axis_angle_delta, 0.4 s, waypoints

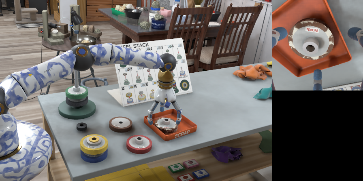R 657 253 59, 5 5 -100, -87 49 -2, 111, tips 0 -64 147, 55 32 147, -54 31 146. Base. Camera 477 -881 732, 4 90 -44, 100 -2 6

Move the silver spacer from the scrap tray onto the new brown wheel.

position: 1.3 0.7 0.0; rotation: 0.44 -0.90 -0.06 5.5; gripper: 8.1; thumb: 0.0 1.1 0.0; index: -1.6 -1.0 0.0; middle: 1.8 -1.0 0.0
base: 0.0 0.0 0.0
